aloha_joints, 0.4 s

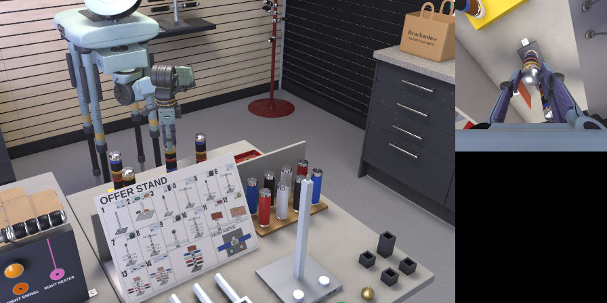R joints -26 111 77 63 76 110 74, 813 -79 189, 0 0 -100, -90 43 0, 38. Torso joints 529. Base. Camera 2045 -603 918, -74 45 -50, 53 85 -1
[-0.459, 1.935, 1.350, 1.099, 1.329, 1.927, 1.288, 0.32, 0.529, 0.000, 0.000, 0.000]

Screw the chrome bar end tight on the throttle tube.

[-0.453, 1.903, 1.298, 1.104, 1.378, 1.957, 2.246, 0.23, 0.529, 0.000, 0.000, 0.000]
